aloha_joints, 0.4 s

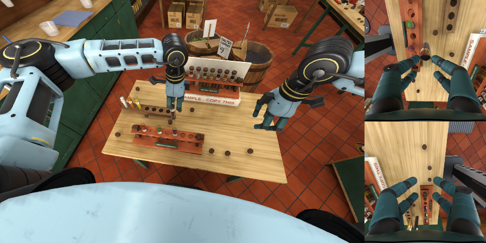R joints 118 63 -112 126 -78 85 61, 384 -221 312, 0 0 -100, -100 2 0, 30, tips 19 -23 131, 19 23 131, -19 23 131, -19 -23 131. L joints 92 33 -93 103 -89 88 70, 446 86 263, -1 1 -100, 100 0 -1, 20, tips 19 19 131, 19 -17 132, -19 -26 131, -19 26 131. Torso joints 803. Base. Head 9 59. Camera 120 10 687, 50 8 -86, 16 -99 0
[1.603, 0.574, -1.629, 1.801, -1.548, 1.535, 1.226, 0.18, 0.019, 0.019, 0.131, 0.019, -0.017, 0.132, -0.019, -0.026, 0.131, -0.019, 0.026, 0.131, 2.066, 1.105, -1.962, 2.202, -1.367, 1.491, 1.062, 0.27, 0.019, -0.023, 0.131, 0.019, 0.023, 0.131, -0.019, 0.023, 0.131, -0.019, -0.023, 0.131, 0.803, 0.000, 0.000, 0.000, 0.158, 1.037]

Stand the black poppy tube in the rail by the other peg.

[1.567, 0.316, -1.638, 1.792, -1.564, 1.510, 1.476, 0.04, 0.019, 0.011, 0.129, 0.019, -0.005, 0.128, -0.019, -0.026, 0.131, -0.019, 0.026, 0.131, 2.066, 1.105, -1.962, 2.202, -1.367, 1.490, 1.062, 0.26, 0.019, -0.023, 0.131, 0.019, 0.024, 0.131, -0.019, 0.022, 0.130, -0.019, -0.022, 0.130, 0.803, 0.000, 0.000, 0.000, 0.160, 1.037]
